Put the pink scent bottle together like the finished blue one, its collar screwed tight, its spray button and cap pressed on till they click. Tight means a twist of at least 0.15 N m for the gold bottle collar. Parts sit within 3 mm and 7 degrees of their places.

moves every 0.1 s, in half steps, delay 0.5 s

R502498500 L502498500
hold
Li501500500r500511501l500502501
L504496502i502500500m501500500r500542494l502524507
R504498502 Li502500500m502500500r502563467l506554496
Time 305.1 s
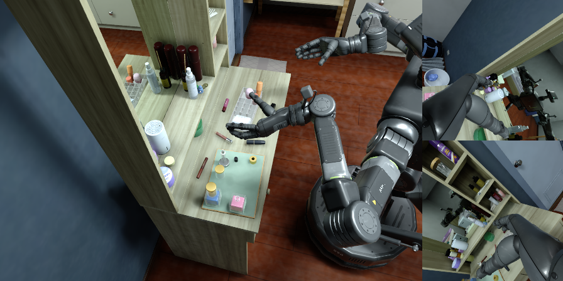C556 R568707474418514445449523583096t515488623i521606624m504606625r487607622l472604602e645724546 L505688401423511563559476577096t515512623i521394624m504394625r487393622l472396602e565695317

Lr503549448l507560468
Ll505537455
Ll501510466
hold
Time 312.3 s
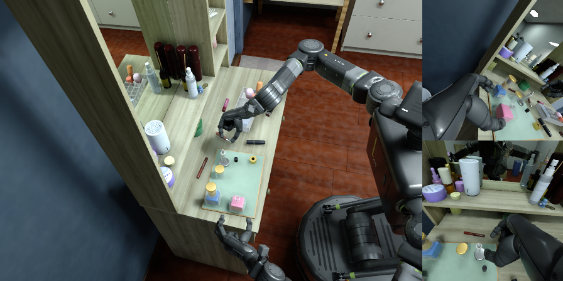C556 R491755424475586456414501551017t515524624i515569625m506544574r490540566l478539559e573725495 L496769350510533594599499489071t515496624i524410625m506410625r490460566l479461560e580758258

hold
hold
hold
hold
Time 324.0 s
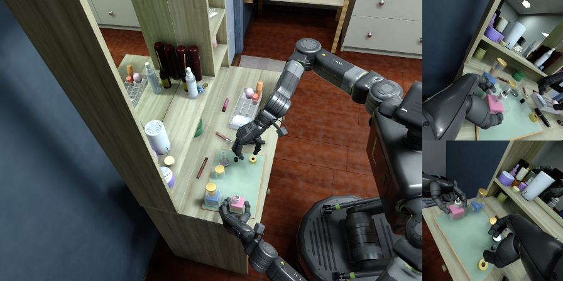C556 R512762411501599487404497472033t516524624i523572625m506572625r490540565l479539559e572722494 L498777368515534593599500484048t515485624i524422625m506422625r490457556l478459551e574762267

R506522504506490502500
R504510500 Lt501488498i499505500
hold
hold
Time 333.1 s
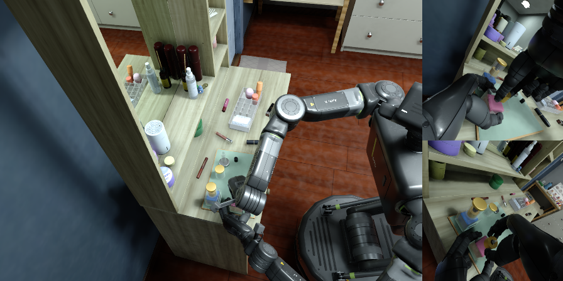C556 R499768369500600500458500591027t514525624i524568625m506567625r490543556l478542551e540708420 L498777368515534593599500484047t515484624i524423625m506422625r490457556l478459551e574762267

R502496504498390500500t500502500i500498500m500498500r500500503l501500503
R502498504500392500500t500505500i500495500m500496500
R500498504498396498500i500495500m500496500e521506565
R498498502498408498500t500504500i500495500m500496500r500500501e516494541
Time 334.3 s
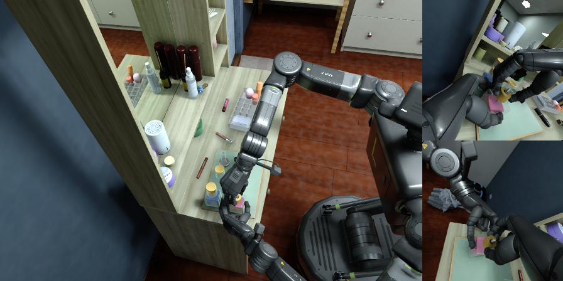C556 R499767370500600500429500429023t515528624i524567626m506565625r490540565l479539559e546705459 L498777368515534593599500484047t515484624i524423625m506422625r490457556l478459551e574762267

R500498500502610500500t503516495i499491497m500494498r500500497l500500498
R500498500502612500500t503514496i499493498m500495498l500500498
R500498500502612500500t503513496i499494498r500501498l500501498
R500498500502612500500t503512497m499496499l500501498
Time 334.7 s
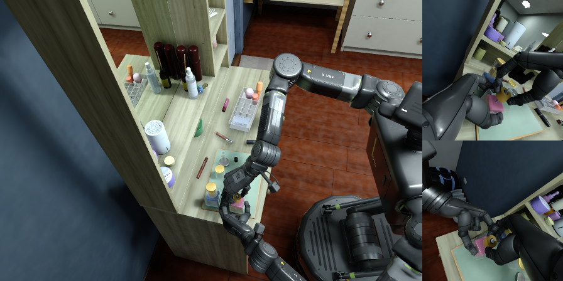C556 R499768370500600500401500484020t515530624i524565625m506564624r490540561l479539556e543703447 L498777368515534593599500484047t515484624i524423625m506422625r490457556l478459551e574762267

R500498500500612500500i499495499r500501498e504540406
R502498500500602500500t502506499i499498500m500498500r500500499
R502498502500588498500t501500500i500499500m501500500r500499501l500499501e513522427
R502498502500560498500t500499500i500501500m501501500
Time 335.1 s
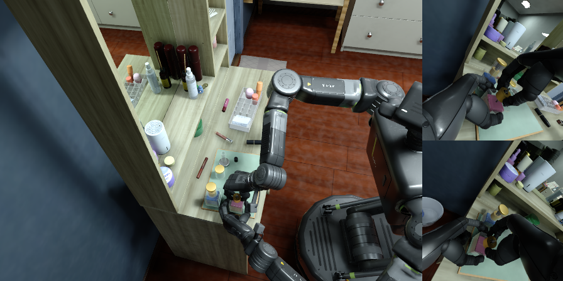C556 R499768369500600499419500558020t514529624i524564625m506564624r490540558l479540553e540704427 L498777368515534593599500484047t516484624i524422625m506422625r490457556l478459551e574762267

R502498502500530500500t501499500i500502500l500500501
Rt501498500i500503500m500501499
R502498502t501497500i500503500m500502499
Rt501496500i500504500m500505500r500500502l500500502
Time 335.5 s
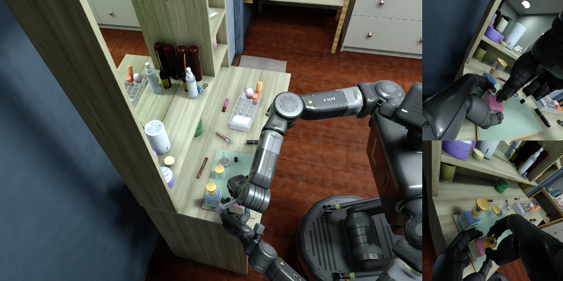C556 R499768369499600500480500598022t513528624i524565626m506565625r491541557l478541552e542711411 L498777367515534593599500484047t516484624i524422625m506422625r490457556l478459551e574762267

R502498500500496500500i500504500l500500503
R504498502500474500500r500501504l500500503e497486514
R504498502500448500500r500500504l500500503
R504498504500422498500r500499503e488488561
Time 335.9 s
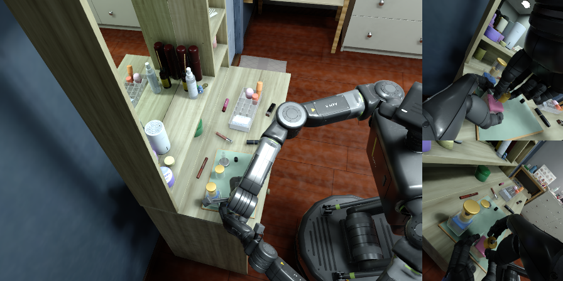C556 R498768369500600500500500600026t514525624i524567626m507567625r491540558l478540553e542711408 L498777368515534593599500484047t516484624i524422625m506422625r490457556l478459551e574762267

R502498504500402498500r499500502l500500502e487498583
R502498504498392500500r499500503l501499502
R502496504498388500500r500500502e498486598
R504496502500390500500r500500501e502498598
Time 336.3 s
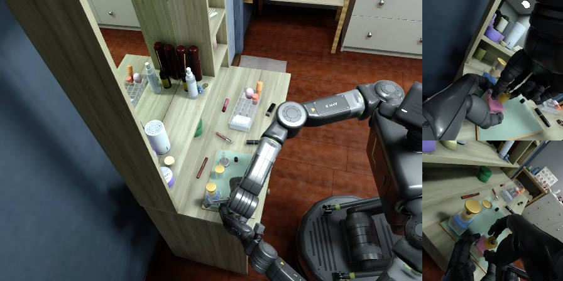C556 R499768369500600500488500599034t514522624i524571626m507571625r491540562l478540556e542709411 L498777367515534593599500484047t516484624i524422625m506422625r490457556l478459551e574762267

R504496502500390500500
R502500504498390500500
R500496504498390500500t501502500i500497500m500498500
R502498504498392500500t501505500i500494500m500496500
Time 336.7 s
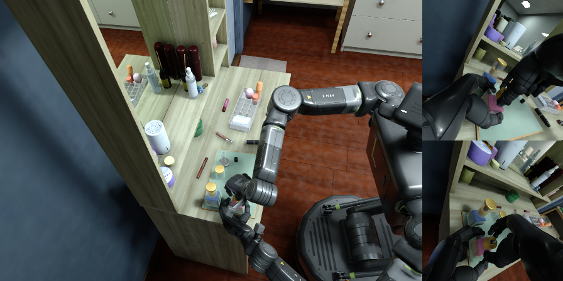C556 R499768369500600500427500568034t514522624i524572626m507571625r490540565l478540559e540706429 L498777368515534593599500484047t516484624i524423625m506422625r490457556l478459551e574762267

R502498502498394500500m500496500e521506565
R500498504498406500500t500504500i500495500m500496500e516494541
R498496502498424500500t500503500i499499499m500496500
R500496502498474500500t500501500i499497499m499500500
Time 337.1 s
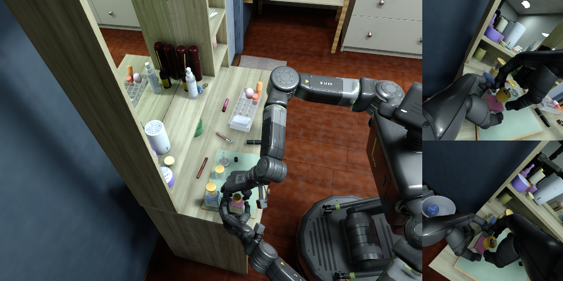C556 R499768369500600501400500496034t514522624i524571626m507571625r490540566l479539559e542707449 L498777368515534593599500484047t515484624i524423625m506422625r490457556l478459551e574762267

R500498502498528498500t500508498i499493498m499497499r500501499l500500499
R502498500500568498500t501517495i499489497m500493497r500500497l500500497
R502498500500588500500t502520493i498488496m500491496r500500497l501500497
R502498500500600502500t503518494i498488497r500500497e483478435
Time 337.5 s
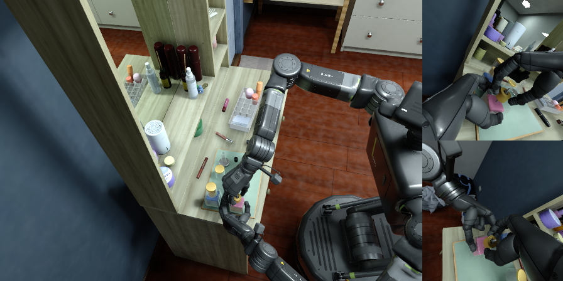C556 R499768370499600501426500433024t515527624i524567626m507567625r490540566l479539559e546707459 L498777368515534593599500484047t515484624i524423625m506422625r490457556l478459551e574762267

R502498500500606502500t504518494i498488497r500500497l501501498
R500496498500610500500m500493498l500500498
R500496498500612500500t504518495r500500497l500500498
R500498500502612500500t504517495i498489497m500494498l500500498
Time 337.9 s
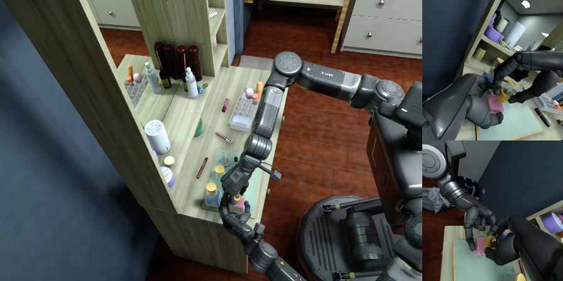C556 R499768370501600500413501450021t514530624i524566625m506565624r490540564l479539557e545704455 L498777368515534593599500484047t515484624i524423625m506422625r490457556l478459551e574762267

R500498500502612500500t504516495i498491497m500495498r500501497l500501498
R500498500502612500500t504514496i499492498m500496499l500501498e498536400
R500498500502612500500t504513497i499493498m500497499
R502498502500604498500t502507498i499497499m500498499
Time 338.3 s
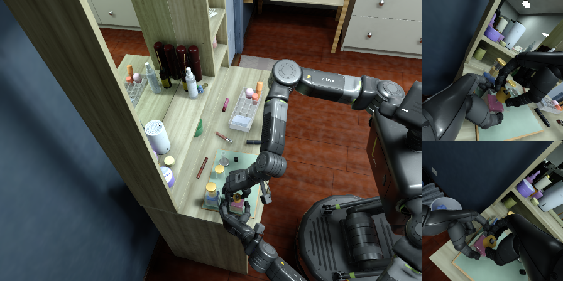C556 R499768369500600499403500523020t514529624i524565625m506564624r490540560l479540555e541703438 L498777368515534593599500484047t516484624i524423625m506422625r490457556l478459551e574762267

R502498502500586498500t501500500i499500500m500499500r500499501l500499501e513518427
R502498502t500499500i500501500m500500499
R502496500500490500500t500499500i500502500m500501500r500500501l500500501e502484500 Lt501481496i500509499m499509498
R504498502500440500500t501498500i500503500m500502500e492486542
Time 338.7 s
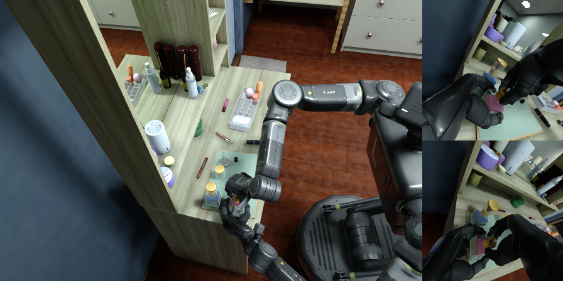C556 R499768369499600500447500585021t514529624i524564625m506564625r490540557l478541552e540709418 L498777367515534593599500484047t516484624i524422625m506422625r490457556l478459551e574762267

R502498504500408500500t501497500i500503500m500502500e489492577
R502498504498394500500t501496500i500504500m500505500r500500502l500500502
R504498504500390500500r500500504
R504498502500390500500i500502500r500499504e500496598
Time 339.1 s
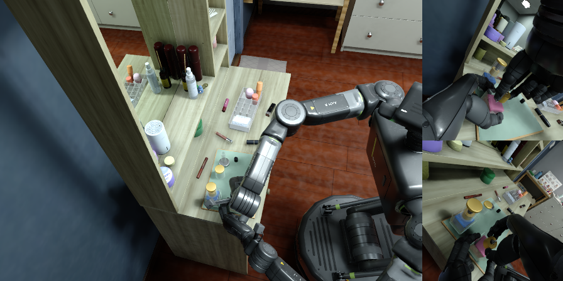C556 R499768369500600500491500600024t513527624i524565625m506566625r490540558l478540553e542710410 L498777367515534593599500484047t516484624i524422625m506422625r490457556l478459551e574762267

R504498502500390500500i500501500r500500502l500500502
R502498504500392498500r500500502
R502496504500390500500r500500502
R502498504498390500500t501504500i500495500m500496500r500501503l501499504
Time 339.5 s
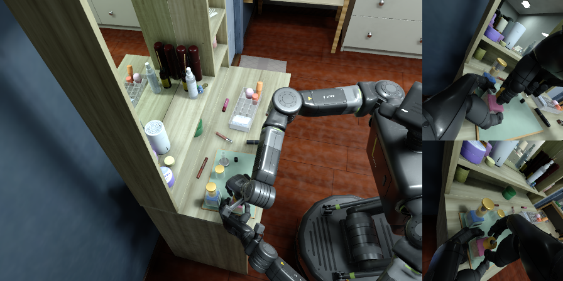C556 R498768369500600500432500574031t514523624i524570625m506570625r490540560l478540554e540706427 L498777368515534593599500484047t516484624i524422625m506422625r490457556l478459551e574762267

R502500504498392498500l501499503
R500498504498402498500t500504500i500495500m500496500e516508551
R498498502498416500500t500503501i500499500m500496501e511496530
R498496502496440500500t500503500m500496500
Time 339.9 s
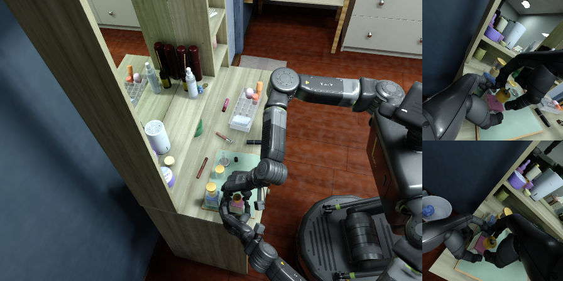C556 R499768369500600501401500514034t514522624i524571625m506571625r490540563l478540556e541706442 L498777368515534593599500484047t516484624i524422625m506422625r490457556l478459551e574762267

R500496502496470500500t500501500i500497500m500499500
Rt501506498i499494498m500498498r500500499l500500499
R502498500t501509497i499492498m500496498r500500497l501500497
hold
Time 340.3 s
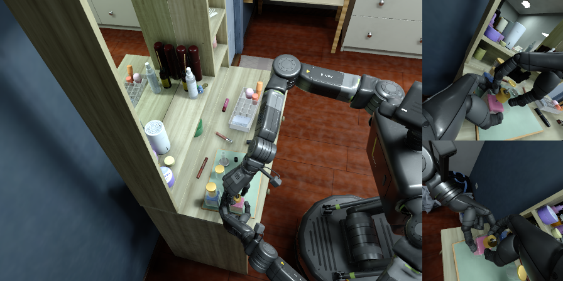C556 R499768370500600501423501436026t515526624i524568626m506567625r490541566l479539559e546707459 L498777368515534593599500484047t516484624i524423625m506422625r490457556l478459551e574762267

R502498500500504498500t501511497i499492498m500495498r500500497l501500497
R502498500500524498500r500500497
R502498500502552500500t501512497i499491498m500494498l500500498
R504498500502578500500r499500497l500500498e489500470
